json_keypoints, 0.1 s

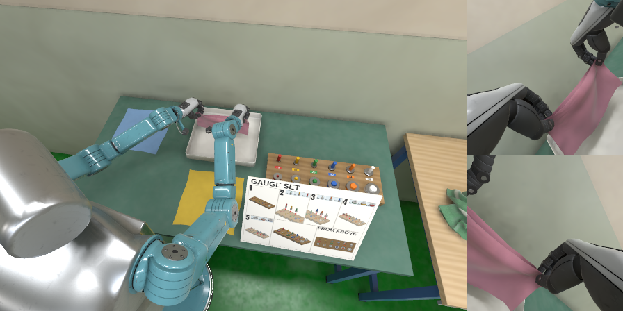R 698 -194 1000, 41 -15 -90, 91 0 42, 1, tips 16 40 123, 21 56 125, 4 56 125. L 668 -1 999, 40 -14 -91, -89 17 -42, 2, tips 16 -40 122, 21 -56 124, 4 -58 124. Base. Camera 42 -395 1834, 48 19 -86, 33 -94 -2
{"right": {"points": [648.5, -175.6, 1107.7, 688.5, -193.9, 995.6, 707.7, -193.9, 1004.4], "thumb": [15.5, 40.0, 123.2], "index": [21.0, 55.6, 124.9], "middle": [4.0, 56.5, 124.6]}, "left": {"points": [620.1, 15.8, 1107.9, 658.1, 0.9, 994.5, 677.6, -2.9, 1003.7], "thumb": [15.7, -40.4, 122.0], "index": [20.8, -56.2, 123.9], "middle": [4.1, -58.2, 124.2]}, "base": [0.0, 0.0, 0.000]}

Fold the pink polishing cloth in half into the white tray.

{"right": {"points": [658.6, -175.0, 1098.7, 699.3, -193.0, 986.8, 717.4, -192.8, 995.1], "thumb": [16.5, 46.0, 121.2], "index": [20.7, 51.0, 123.4], "middle": [4.1, 54.6, 123.8]}, "left": {"points": [630.6, 17.2, 1099.9, 669.6, 2.6, 986.9, 687.4, -0.7, 995.3], "thumb": [15.7, -42.2, 121.2], "index": [20.6, -53.8, 123.0], "middle": [4.1, -57.8, 124.0]}, "base": [-0.2, 0.2, 0.000]}
